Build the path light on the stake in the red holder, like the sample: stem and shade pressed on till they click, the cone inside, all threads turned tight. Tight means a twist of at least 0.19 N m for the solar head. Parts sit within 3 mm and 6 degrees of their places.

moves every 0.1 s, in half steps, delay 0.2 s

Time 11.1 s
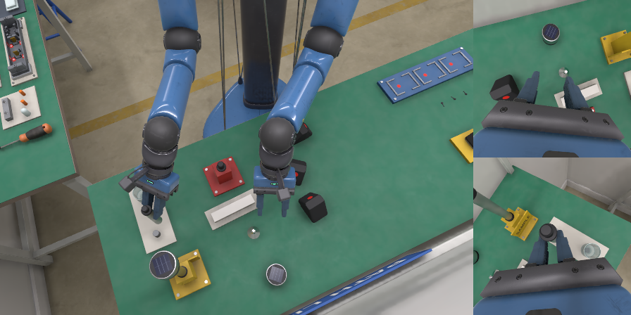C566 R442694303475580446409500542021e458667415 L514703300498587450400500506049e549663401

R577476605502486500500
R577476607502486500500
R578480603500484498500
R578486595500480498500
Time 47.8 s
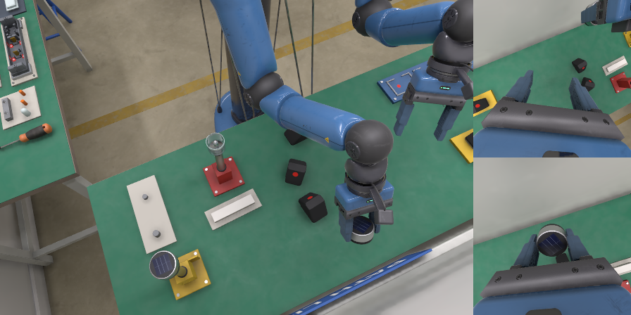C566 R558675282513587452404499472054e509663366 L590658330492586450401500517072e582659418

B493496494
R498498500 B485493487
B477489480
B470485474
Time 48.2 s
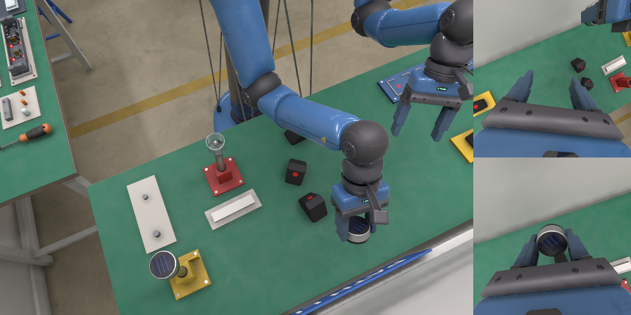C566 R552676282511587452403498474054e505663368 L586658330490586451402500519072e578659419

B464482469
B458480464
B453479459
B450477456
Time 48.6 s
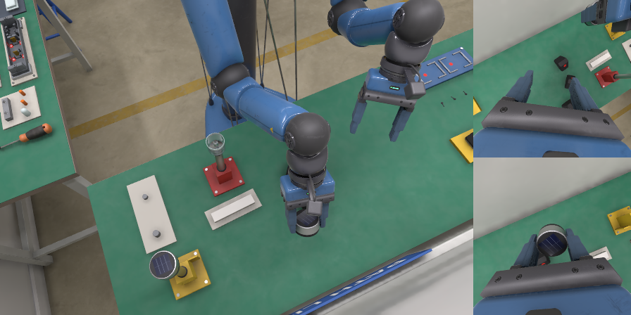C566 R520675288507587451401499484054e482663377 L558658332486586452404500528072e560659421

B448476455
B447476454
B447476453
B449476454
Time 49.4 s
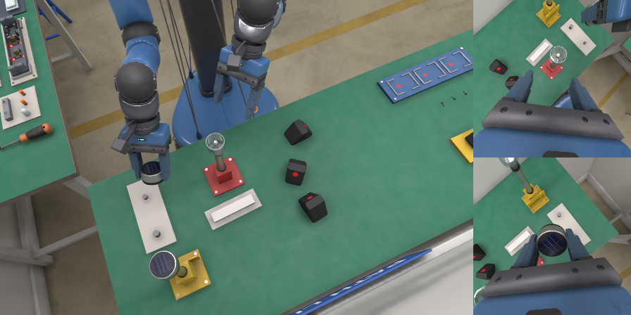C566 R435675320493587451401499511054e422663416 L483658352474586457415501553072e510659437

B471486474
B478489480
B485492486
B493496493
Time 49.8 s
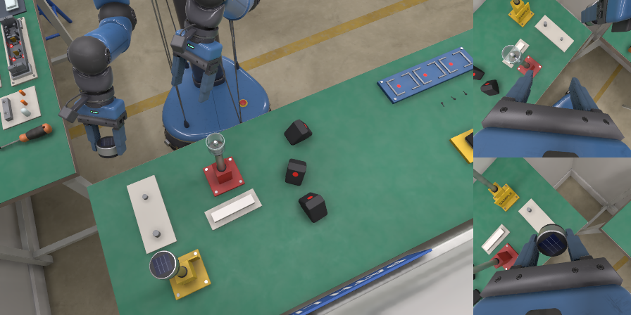C566 R411675335489587451402499520054e407663431 L462657363470586459420501560072e496659445

hold
hold
hold
hold
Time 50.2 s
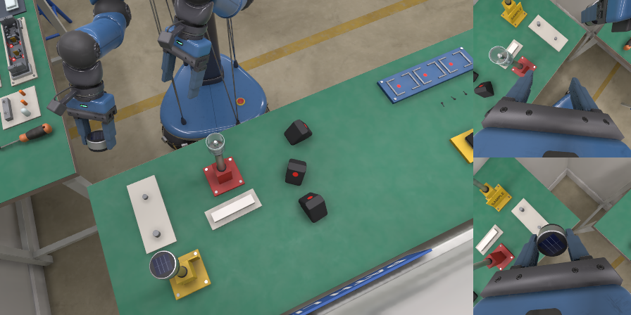C566 R408675336488587451402499521054e405663433 L460658364470586460421500561072e494659446

hold
hold
hold
hold
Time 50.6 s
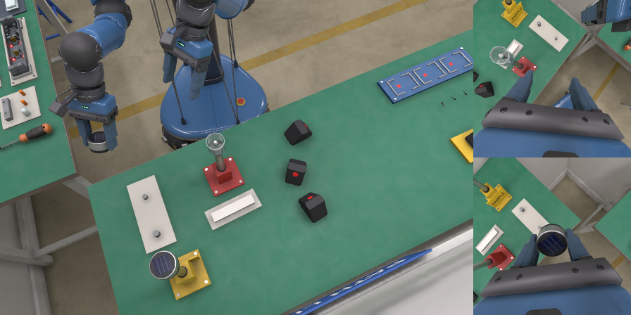C566 R408675336488587451402499521054e405663433 L459658364469586460421500561072e494659446

L502500498498502500500
L504502498491508491500
L506508496481518483500
L513516489466532466500
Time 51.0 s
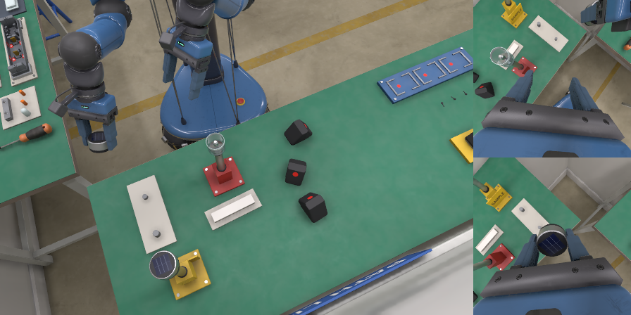C566 R408675336488587452402499521054e405663433 L460658363471586458423504563072e494660446

L519524483453544451500
L521528481448548439500
L523528479446548430500
L523526479451546423500
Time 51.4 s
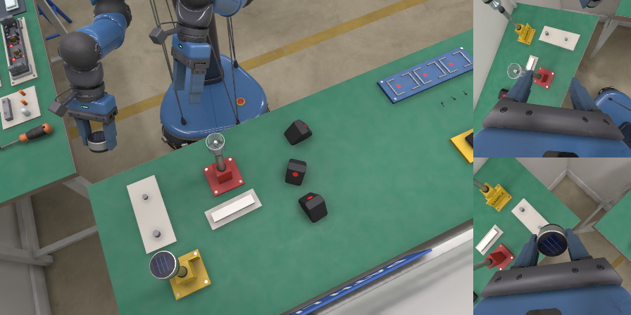C566 R408675336488587452402499521054e405663433 L464663360484577438454549574072e495665457

R502498500 L523524481455542417500
R516496501500496500500 L523524481459538413500
R534492504500492500500 L521522483462532409500
R566484506500486498500 L521522485466526408500
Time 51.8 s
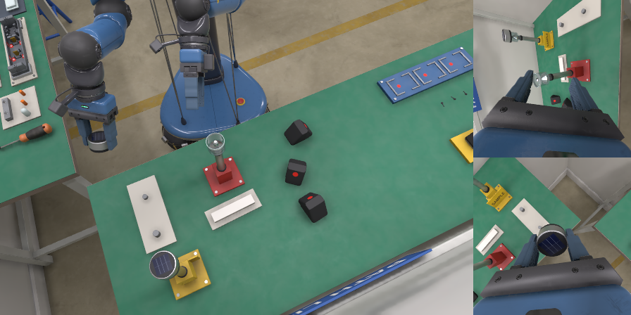C566 R410675336489587451402499520054e405663433 L469669355502555417521581555072e498669471

R598478508500480496500 L521522485470522406500
R620470510504474494500 L521520485474514404500
R630466510508472493500 L521518487476508404500
R634466511516472493500 L517516489479504415500
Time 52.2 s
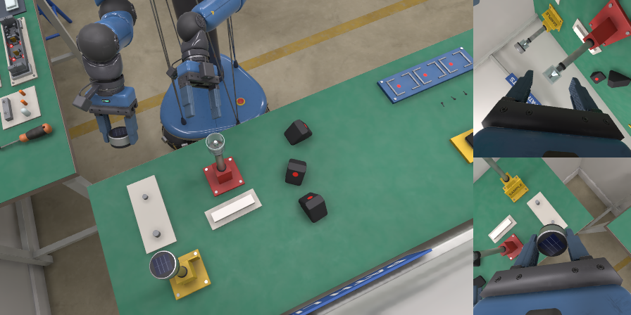C566 R429670338498587451400501505054e411662431 L474674352517527405580552529072e500670478

R633468512522474493500 L512514493484498429500
R629474516524474496500 L506506496489496449500
R617484521524476500500 L504500498494498472500
R597498522520482501500 L502498500497500488500
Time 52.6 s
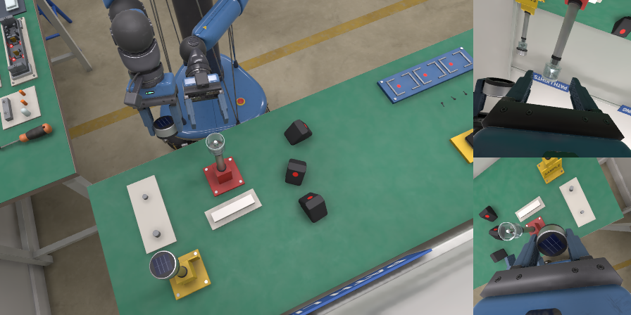C566 R459664341511594466401506485054e424653420 L476677350525503403597506525072e499670477

R575510521516486501500 L502498500498500496500
R547514517508490501500
R523512512502494500500
R510508505
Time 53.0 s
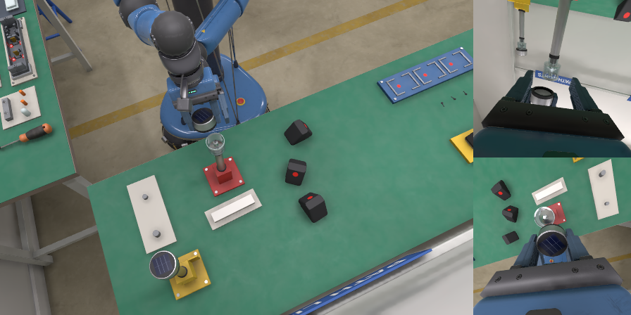C566 R476665345512597479404507475054e432646417 L477677350525500403597500525072e499670477

hold
hold
L500500502
hold
hold
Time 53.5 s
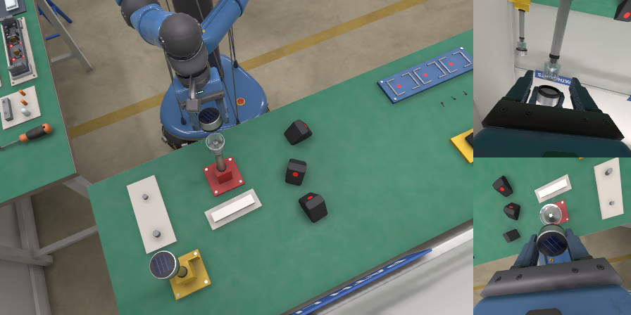C566 R478666345513597479404507473054e433647417 L476677350525500403597500525072e499670477

hold
R503496490504500502500 L503498486
R505496478508500506500 L508498472
R506498468517500511500 L511500459
R508500464527500516500 L511502449
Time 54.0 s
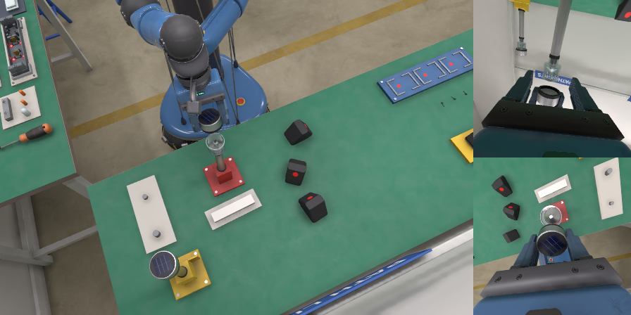C566 R478666343510598482404505474054e434643414 L477676347525500403597500525072e498670475

R508504466523500515500 L514500445
R506510474515500509500 L513500447502500500484
R503514488508500504500 L511498459
R500512498 L506496470500500500500
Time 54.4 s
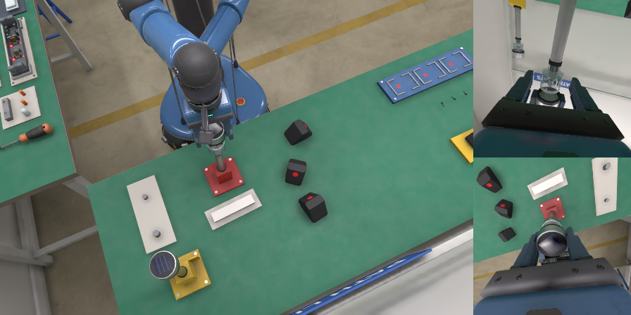C566 R480667336500600499403500474054e440627403 L480677335525500403597500525072e496667465

R498512502 L503498486
R498512502
R500508500
L500500500
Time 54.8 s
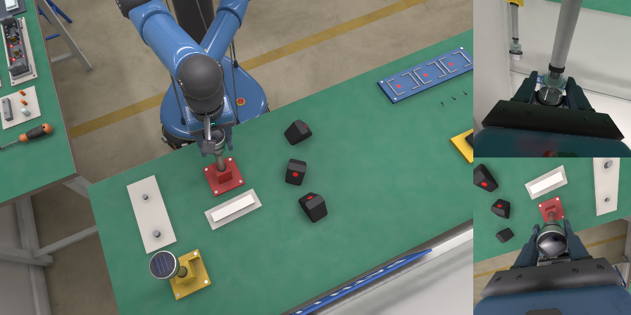C566 R480670335500600500403500474054e440627403 L481677331525500403597500525056e495666462

hold
L500500500500500500460
L500500500500500500460
L500500500500500500460
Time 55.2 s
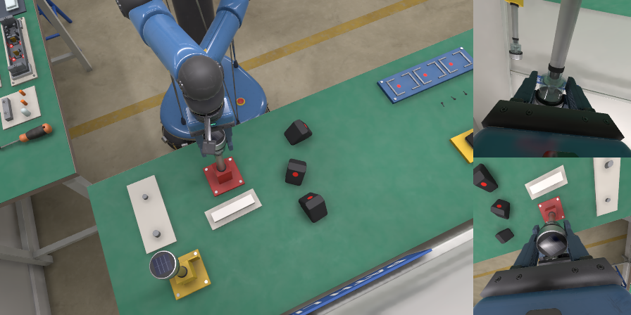C566 R480670335500600500403500474054e440626403 L481677331525500403597500525056e495666462

L500500500500500500460
L500498500500500500490
L500498500500500500490
L500498500500500500490
hold
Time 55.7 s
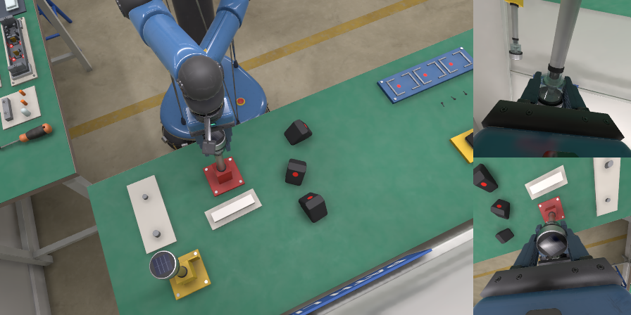C566 R480670335500600500403500474054e440627403 L481677331525500403597500525043e495666462

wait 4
L498498500
hold
hold
R500502502500546500500
R500502502500592500500
R500502502500606500500
R500502502500608500500
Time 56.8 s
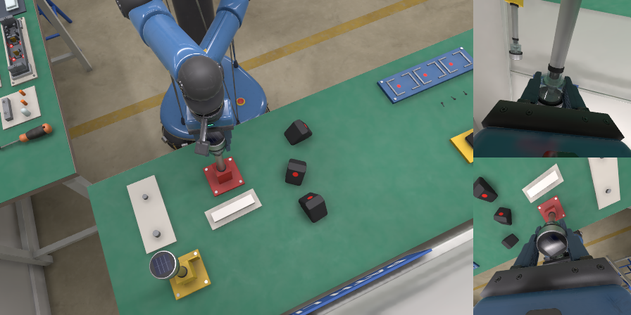C566 R480670335500600500400500508054e440627403 L481677331525500403597500525043e495666462

R502502502500608500500
R502502502500608500500
R502502502500608500500
R500502502500608500500
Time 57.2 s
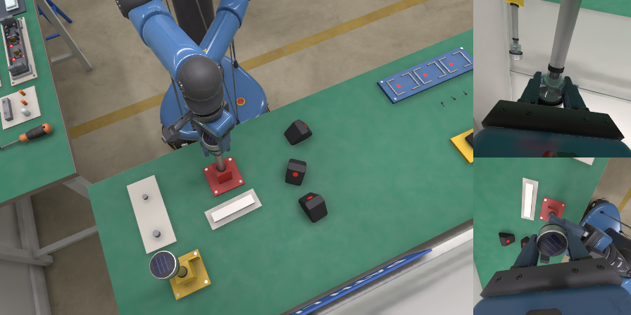C566 R480670335500600500438500578054e440627403 L481677331525500403597500525043e495666462

R500502502500608500500
R500502502500608500500
R502502502500608500500
R502502502500608500500
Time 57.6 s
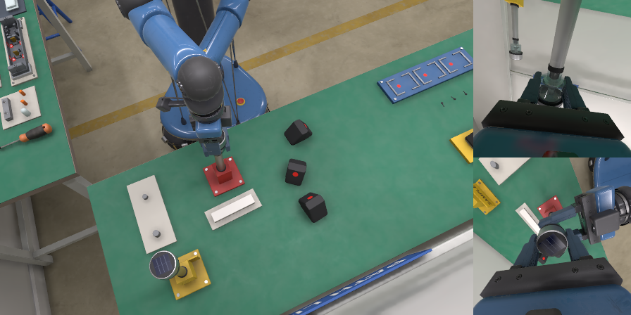C566 R480671335500600500515500599054e440627403 L481677331525500403597500525043e495666462

R502502502500608500500
R500502502500608500500
R500502502500608500500
R500502502500608500500
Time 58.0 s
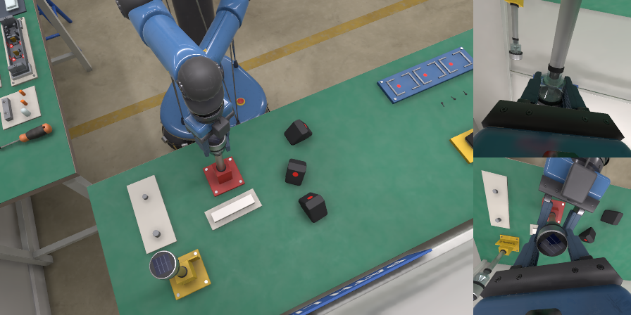C566 R480671335500600500583500556054e440627403 L481677331525500403597500525043e495666462

R500502502500608500500
R500502502500608502500
R500502502500608502500
R500502502500608500500
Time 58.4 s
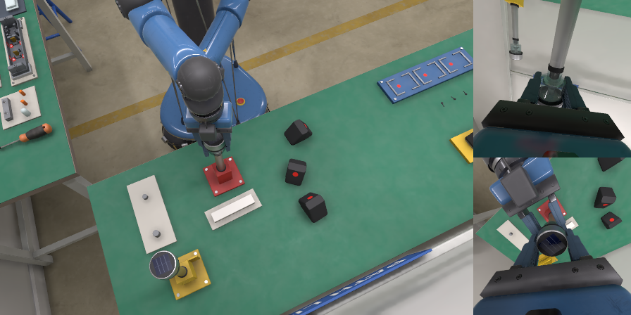C566 R480671335500600500597500477054e440627403 L481677331525500403597500525043e495666462

R500502502500608500500
R500502502500608500500
R500502502500608500500
R500502502500608500500
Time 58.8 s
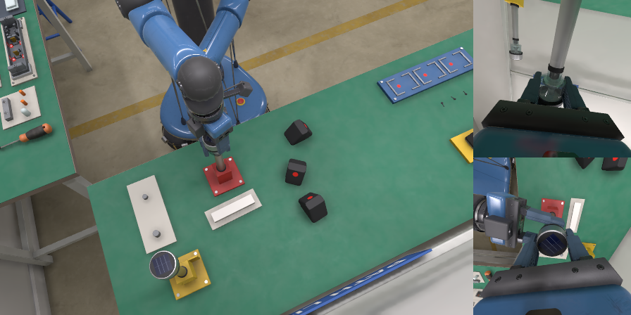C566 R480671335500600500549500413054e439627403 L481677331525500403597500525043e495666462

R500502502500608500500
R500502502500608500500
R500502502500608500500
R502502502500600500510
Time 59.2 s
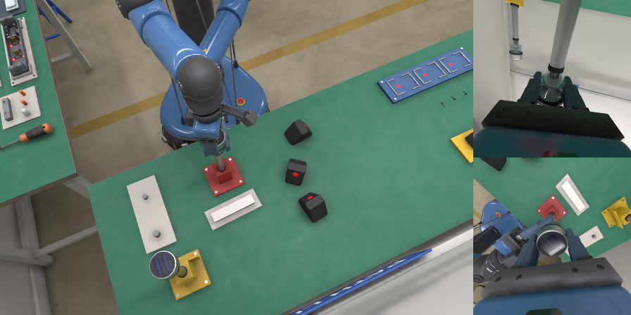C566 R480671335500600500470500405054e439627403 L481677331525500403597500525043e495666462

R502502502500566500500
R500502502500528500500
hold
R500500500500502500500
